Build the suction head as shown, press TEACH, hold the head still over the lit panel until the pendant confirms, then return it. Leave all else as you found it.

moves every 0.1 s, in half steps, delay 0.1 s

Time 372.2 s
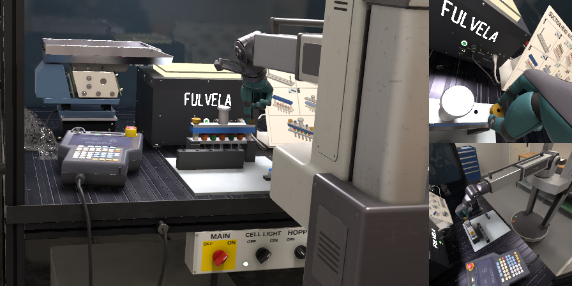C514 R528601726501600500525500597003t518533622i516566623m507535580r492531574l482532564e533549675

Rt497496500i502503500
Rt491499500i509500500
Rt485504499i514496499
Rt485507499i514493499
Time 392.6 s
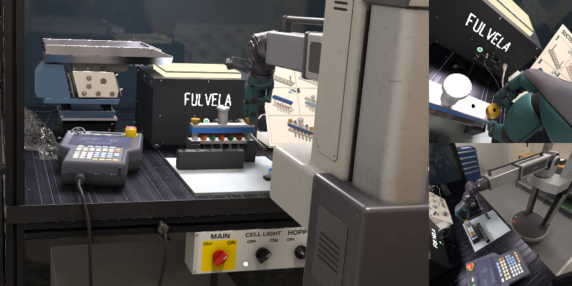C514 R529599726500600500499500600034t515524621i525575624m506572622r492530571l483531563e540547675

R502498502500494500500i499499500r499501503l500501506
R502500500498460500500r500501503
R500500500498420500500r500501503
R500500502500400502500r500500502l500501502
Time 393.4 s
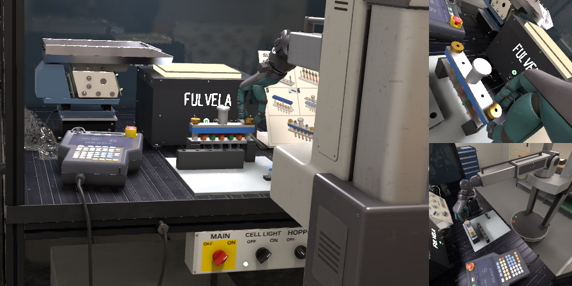C514 R529600727500600500431500573036t515522622i523573623m506573623r491531578l481532570e555548684

R496512501
hold
R500502500
Rt500501500i500496500m500498500
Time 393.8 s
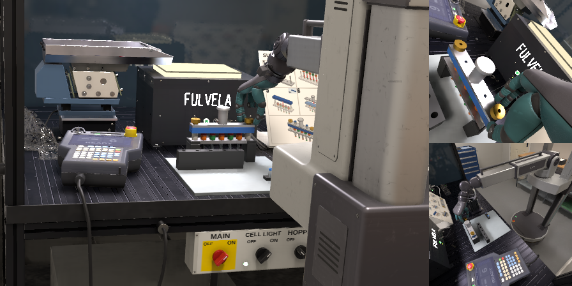C514 R528602727500600500431500572036t515522622i523573623m506573623r491531578l481532570e554549685

Rt500504500i500493500m500495500
Ri500492500
Rt500504500i500492499m500495500
Rt500504500i500497499m500495500
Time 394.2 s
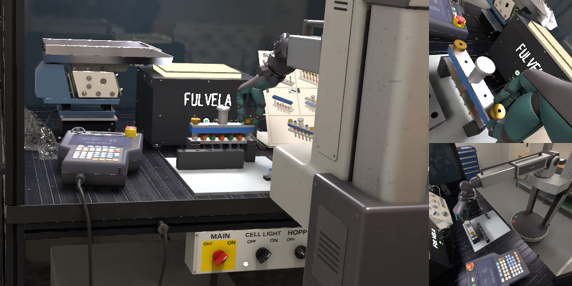C514 R528602727500600500431500572028t515526622i524569624m506569623r491531578l481532570e554549685

Rm500495500
Rt500501500m500495500
Rt500498500i500499500m500495500
Rt501500500i499500500m501500500
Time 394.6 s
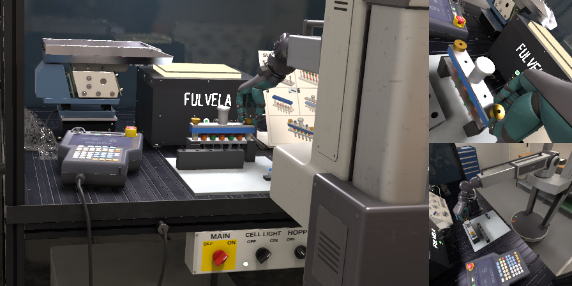C514 R528602727500600500431500572023t515527622i524568623m506563623r491531578l481532570e554549685

Rt502514496i499493499m500494497r500499498l501500499
Rt503528490i498486497m499487494r500499496l501499496
Rt504535483i498481494m499482491r500499496l502499496
Rr500499496l502500496
Rr500499496l502500496
R500500500500502500500r500499496l501500496
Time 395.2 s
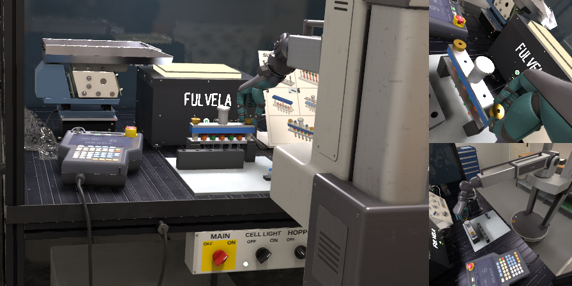C514 R528602727500600499431501572020t516530622i523567623m507562623r491530574l483531566e555549685

R498500500500514500500r500499496l501499496
R498500500500528500500r500499496l500499496
R500500500500536500500t505536481i498485496m497479490r500499496l500500496
R500500500502536500500r500499496
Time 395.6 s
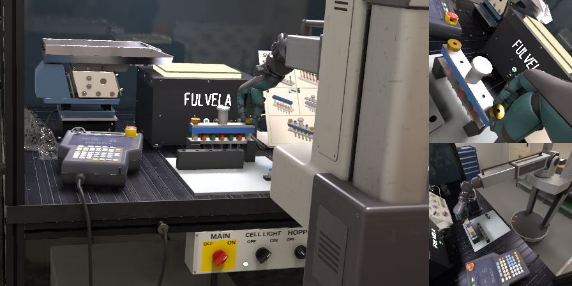C514 R528602727500600499439501579017t514531622i523562622m508563623r492529570l484531560e553549683

R500500500502524500500t508536481r500500496l500500498
Ri498486496m494477489r500500496
hold
Rt511536481r500500497
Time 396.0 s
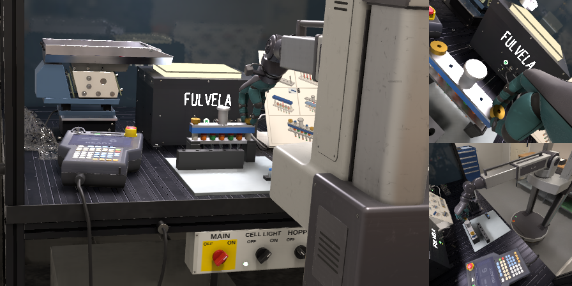C514 R528602727500600500454500589016t512531621i523561622m509563623r492528566l483531557e550550680

Ri497485495m501480490
R502500502498506500500
R500502502498514500500
R496502499498516500500
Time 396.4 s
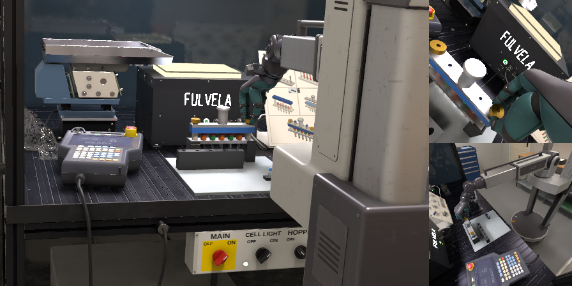C514 R529602727500600500455500589016t515531622i523563623m510562623r492528564l483531556e550549680

R494502497500516500500
R496502497500516500500m494478488r500501498
R496502497498516500500
R498502500498516500500
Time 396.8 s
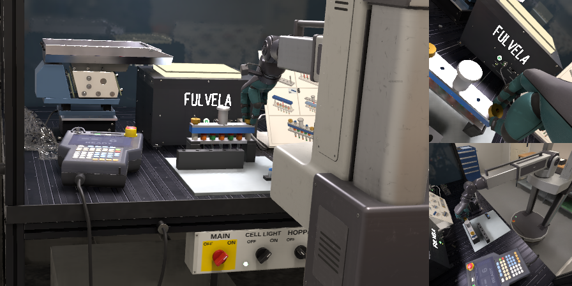C514 R529602727500600501466499594015t513532621i523563622m510562623r492528564l483531556e547550678

R498502500498516500500t512535481
R500502500498512500500
Rt514535481
hold
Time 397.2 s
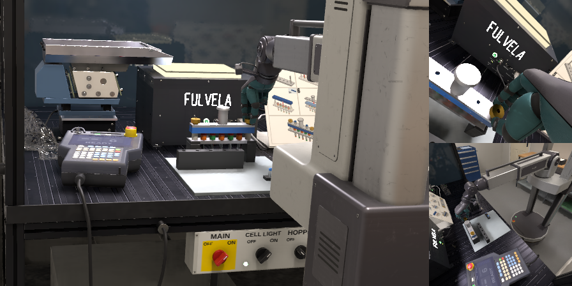C514 R528602727500600500475500597015t511532621i522562622m506562623r492529564l483531556e545549677

R500500500500500500500
hold
Rt515535481
hold
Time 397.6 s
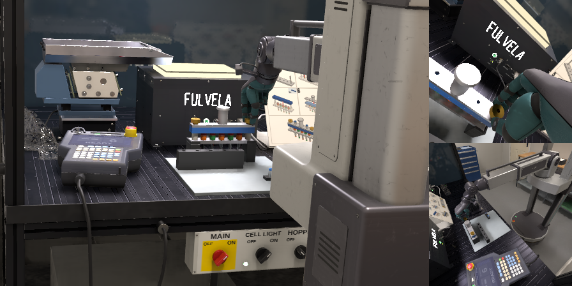C514 R528602727500600501474499597015t512532621i522562622m506562623r492529564l483531556e545550676

hold
R500500502498480500500t515533482i499485495m499480489
R500500502498462500500t512524490i499490497m499486493r500500499
R500500502500470500500t503509497i499496499m500495498
Rt496500500i499500500m499501501r499500500
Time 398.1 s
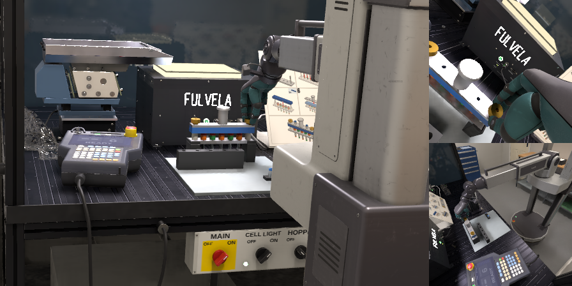C514 R529602727500600501459500591016t516531622i523563623m506561623r492529564l483531556e548550679

Rm500502501r499500500
R498500500t498500499i500500499r500500499
R500500500t499500499i500501500m500503500r500500499
Rt500498499i500503500m500504500
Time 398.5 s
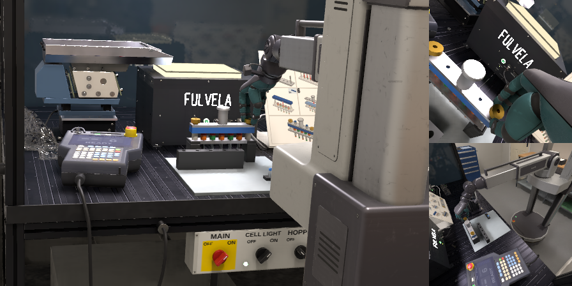C514 R528602727500600501457499590020t512529622i523565622m506563624r492529564l483531556e549550679

Rt501494499i500507500m500509499r500500503l500500503
Rt502492500i500510500m500510499l500500505
Rt502494501i501508501m501507500r499501509l500501510
Rt502498501i501503500r499501506l500501506
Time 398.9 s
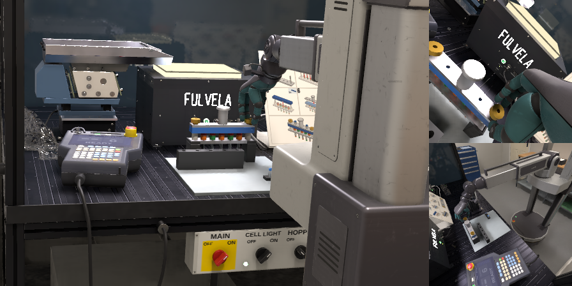C514 R528602727500600501457499590035t514523621i523573623m506572623r492529567l482531560e549549679

hold
Ri500498500m500499500r500501503l500500505
Rr500501503l500500505
Rr500501503
Rr500501503l500501502
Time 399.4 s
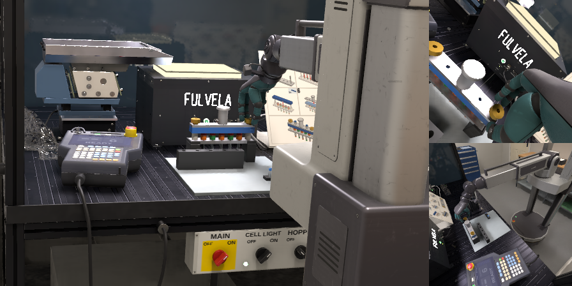C514 R528602727500600501457499590036t515522622i523574623m506573623r492530575l482531568e549549679

Rl500501502
hold
hold
R500500500
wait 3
R500478500
R494454497
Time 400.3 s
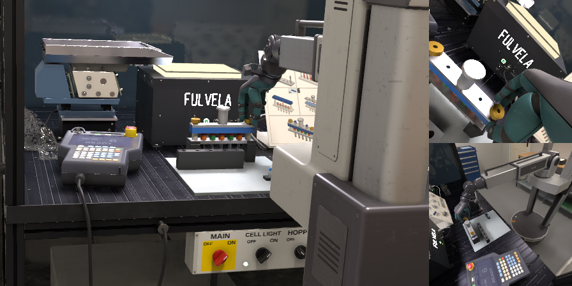C514 R528602727500600501457499590036t515522622i523573623m506573623r492531578l482532570e549549679

R473440491500494500500
R448440486498486500500
R425460479498480500500
R409484476498476500500
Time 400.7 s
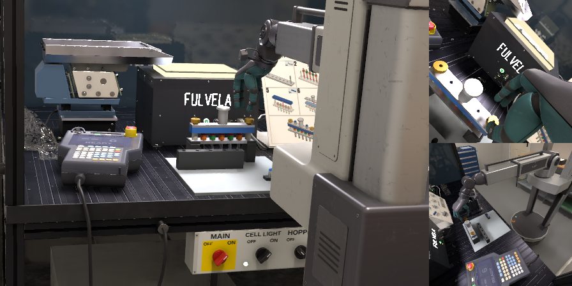C514 R522591725500600500453500588036t515522622i523573623m506573623r492531578l482532570e545540678

R403500473500474502500
R405506473500474502500
R413518475500478502500
R427530480498482502500
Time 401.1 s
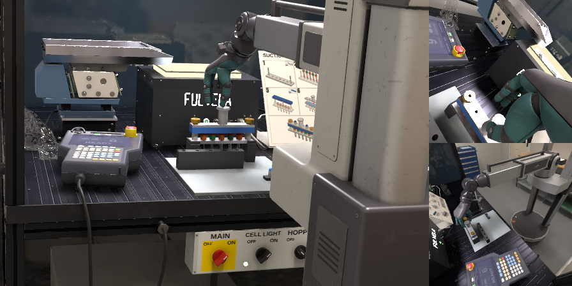C514 R503589719500600500438500578036t515522622i523573623m506573623r492531578l482532570e531539676

R458536488498488502500
R485534495
R498522500
hold
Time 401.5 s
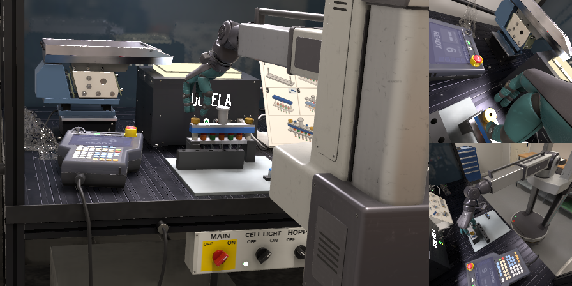C514 R492596716500600499431501572036t515522622i523573623m506573623r492531578l482532570e523544676

hold
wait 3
R504498503
hold
hold
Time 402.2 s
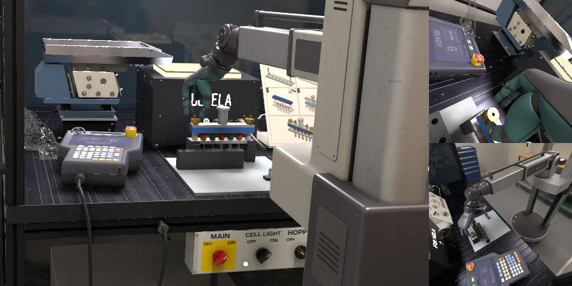C514 R492597716500600499431501572036t515522622i523573623m506573623r492531578l482532570e523545676

hold
R502506500
R502512498502500498500
R502518498
R502520498
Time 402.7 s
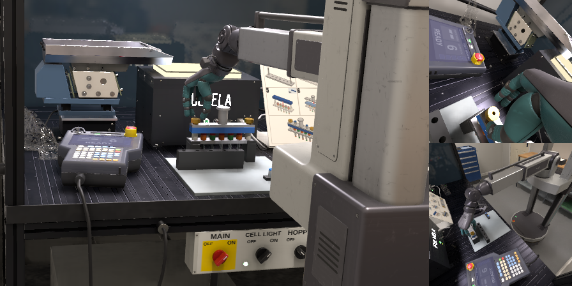C514 R492598716500600500431501572036t515522622i523573623m506573623r492531578l482532570e524546676

R502516500
R502512500
hold
hold
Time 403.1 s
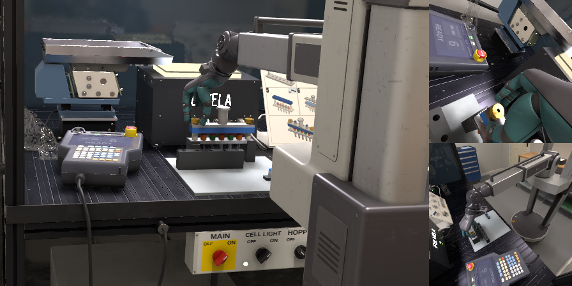C514 R492602716501600500431500572036t515522622i523573623m506573623r492531578l482532570e523549675

Rt500501500i500497500m500497500
Rt500505500i500493500m500494500
Rm500494500
Rt500504500i500493500m500494500
